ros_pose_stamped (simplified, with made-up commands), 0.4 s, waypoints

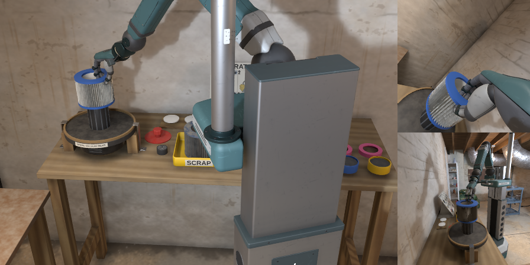R 600 408 306, 21 15 -97, 79 56 25, 21, tips 15 29 124, 21 64 125, 4 66 125. Camera -1011 472 968, 84 -21 -49, -25 -97 -2
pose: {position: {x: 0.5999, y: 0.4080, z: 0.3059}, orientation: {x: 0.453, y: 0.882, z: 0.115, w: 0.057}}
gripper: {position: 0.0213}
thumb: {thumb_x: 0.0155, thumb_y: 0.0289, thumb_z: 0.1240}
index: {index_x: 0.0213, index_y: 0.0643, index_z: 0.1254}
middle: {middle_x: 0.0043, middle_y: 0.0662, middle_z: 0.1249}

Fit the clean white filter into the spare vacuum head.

pose: {position: {x: 0.5995, y: 0.4074, z: 0.2580}, orientation: {x: 0.453, y: 0.882, z: 0.117, w: 0.058}}
gripper: {position: 0.0062}
thumb: {thumb_x: 0.0177, thumb_y: 0.0505, thumb_z: 0.1166}
index: {index_x: 0.0200, index_y: 0.0499, index_z: 0.1207}
middle: {middle_x: 0.0044, middle_y: 0.0590, middle_z: 0.1222}
